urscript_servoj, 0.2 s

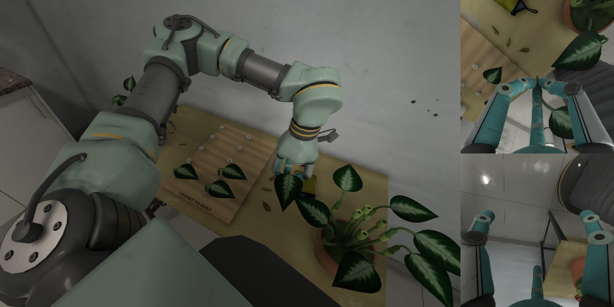R joints 81 98 -94 137 -128 96 110, 252 -431 200, 0 0 -100, 17 99 0, 142, tips 0 -82 147, 71 41 147, -71 41 147. L joints 106 35 -104 117 -110 97 -43, 425 138 285, -1 1 -100, -6 -100 -1, 6, tips 0 12 146, 9 -5 146, -10 -5 146. Torso joints 394. Base. Head 40 46. Camera 86 50 700, 53 45 -72, 64 -77 0
servoj([1.4084, 1.7094, -1.6376, 2.3902, -2.2297, 1.6717, 1.9246]) # right
rq_move(0) # right
set_thumb([0.000, -0.082, 0.147]) # right
set_index([0.071, 0.041, 0.147]) # right
set_middle([-0.071, 0.041, 0.147]) # right
servoj([1.8424, 0.6113, -1.8114, 2.0508, -1.9201, 1.6854, -0.7424]) # left
rq_move(245) # left
set_thumb([0.000, 0.012, 0.146]) # left
set_index([0.009, -0.005, 0.146]) # left
set_middle([-0.010, -0.005, 0.146]) # left
set_torso([0.394])
set_base([0.000, 0.000, 0.0000])
set_head([0.6979, 0.8060])

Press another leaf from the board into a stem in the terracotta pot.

servoj([1.4085, 1.7104, -1.6378, 2.3906, -2.2290, 1.6706, 1.9244]) # right
servoj([1.8593, 0.4155, -1.7583, 1.9543, -1.8589, 1.6906, -0.8484]) # left
rq_move(255) # left
set_thumb([0.000, 0.002, 0.141]) # left
set_index([-0.002, 0.001, 0.139]) # left
set_middle([0.001, 0.002, 0.140]) # left
set_base([0.000, 0.000, -0.0001])
